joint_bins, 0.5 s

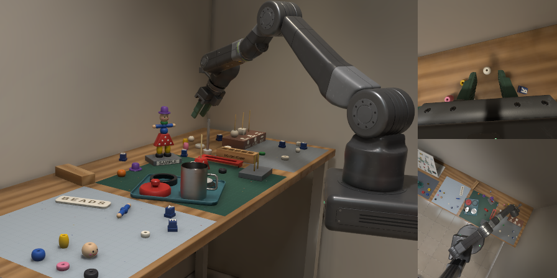R joints 43 67 40 13 41 157, 642 -579 113, 49 -25 -84, -46 -89 0, 39. Torso joints 461. Base. Camera 221 1256 458, 20 -95 -23, -98 -21 4

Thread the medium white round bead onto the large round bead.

125 144 119 123 117 140 90 128 128 128 128
